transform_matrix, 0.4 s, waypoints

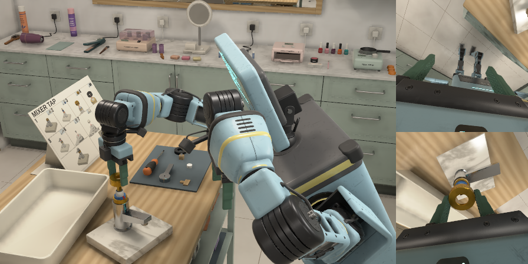R 570 -153 1073, 0 0 -100, -54 84 0, 51. L 324 168 1212, 0 0 -100, 0 -100 0, 110. Base. Camera 516 1082 1825, -13 -89 -45, -99 16 -1
right matrix: -0.844 -0.536 0.000 0.570 -0.536 0.844 0.002 -0.153 -0.001 0.002 -1.000 1.073; gripper: 0.051
left matrix: 1.000 0.000 0.000 0.324 0.000 -1.000 -0.002 0.168 0.000 0.002 -1.000 1.212; gripper: 0.110
base: 0.000 0.000 0.000

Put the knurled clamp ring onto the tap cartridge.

right matrix: -0.845 -0.535 -0.001 0.569 -0.535 0.845 0.002 -0.154 0.000 0.002 -1.000 1.065; gripper: 0.041
